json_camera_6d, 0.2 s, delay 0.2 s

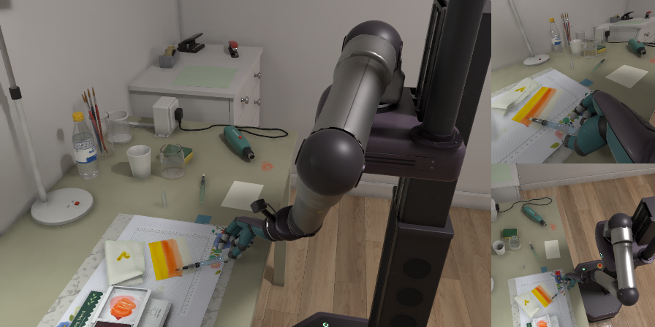R -51 214 1140, -64 75 18, -34 -48 81, 16, tips 15 25 124, 15 69 125, 6 43 74, -10 40 66, -22 39 60. Camera 1561, 0 -86 -51
{"arm": {"position": [-0.051, 0.214, 1.140], "rotation": [-0.689, -0.457, -0.562, -0.340, -0.482, 0.808], "gripper": 0.016, "thumb": [0.015, 0.025, 0.124], "index": [0.015, 0.069, 0.125], "middle": [0.006, 0.043, 0.074], "ring": [-0.010, 0.040, 0.066], "little": [-0.022, 0.039, 0.060]}}

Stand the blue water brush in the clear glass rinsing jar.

{"arm": {"position": [-0.051, 0.224, 1.147], "rotation": [-0.690, -0.457, -0.562, -0.339, -0.482, 0.808], "gripper": 0.017, "thumb": [0.014, 0.024, 0.124], "index": [0.015, 0.069, 0.125], "middle": [0.006, 0.043, 0.074], "ring": [-0.010, 0.040, 0.066], "little": [-0.021, 0.039, 0.059]}}
